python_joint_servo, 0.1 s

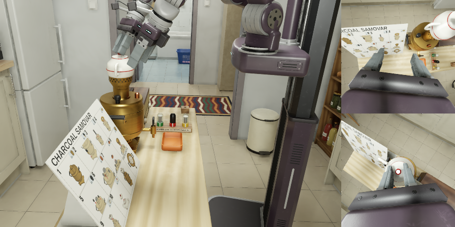R joints -35 60 -15 76 22 28 144, 565 209 416, 32 44 -84, 81 -59 0, 28. L joints 41 25 -4 128 67 23 74, 420 397 426, 50 -4 -86, -6 -100 1, 74. Torso joints 849. Base. Camera 122 1208 608, 21 -90 -38, -97 -24 2
right.servo_j([-0.607, 1.051, -0.260, 1.335, 0.380, 0.492, 2.522])
right.gripper.move(0.028)
left.servo_j([0.719, 0.432, -0.073, 2.232, 1.178, 0.398, 1.286])
left.gripper.move(0.074)
torso.move(0.849)
base.move(0.000, 0.000, 0.000)

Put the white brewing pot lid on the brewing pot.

right.servo_j([-0.606, 1.037, -0.263, 1.339, 0.372, 0.504, 2.531])
